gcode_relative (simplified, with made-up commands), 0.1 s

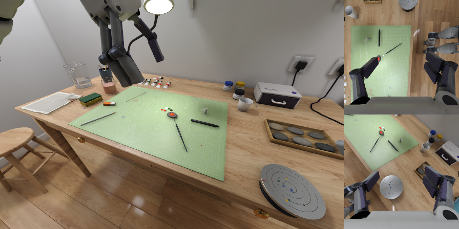R 396 -189 220, 59 45 -67, 73 -65 21, 105. L 384 174 273, 12 -37 -92, -99 -5 -11, 109. Camera 165 33 344, 75 30 -59, 37 -93 0

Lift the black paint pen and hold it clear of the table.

T1 G91 G1 X16.0 Y6.3 Z-9.2 A0.5 B0.5 C-1.7 S65.0
T2 G91 G1 X11.9 Y-8.7 Z-15.0 A1.9 B-1.2 C0.2 S69.0
